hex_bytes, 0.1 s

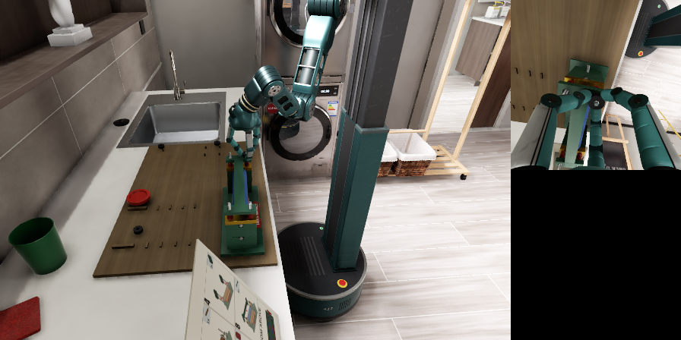R -38 496 836, 0 100 -1, 97 0 -24, 19, tips 0 -17 151, 15 9 152, -17 10 152. Base. Camera 672, -1 56 83, 100 2 0

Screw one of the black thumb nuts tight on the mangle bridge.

800800800800800800DCE800800800800800800800800800800800800
